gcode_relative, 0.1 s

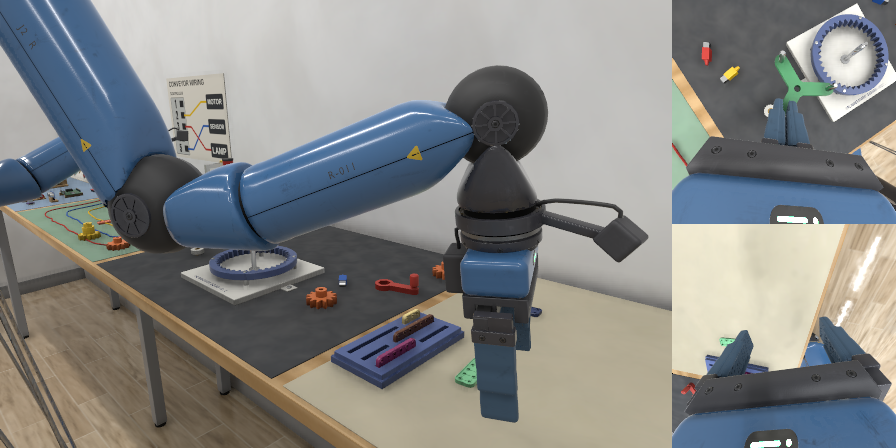R 280 -676 114, 10 -6 -99, -97 -23 -8, 94. L 510 128 119, 37 -41 -84, -75 -67 0, 7. Base. Camera -119 -811 360, 75 61 -26, 63 -78 -4

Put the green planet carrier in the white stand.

T2 G91 G1 X-1.5 Y-23.0 Z2.1 A0.0 B0.0 C0.0 S0.0
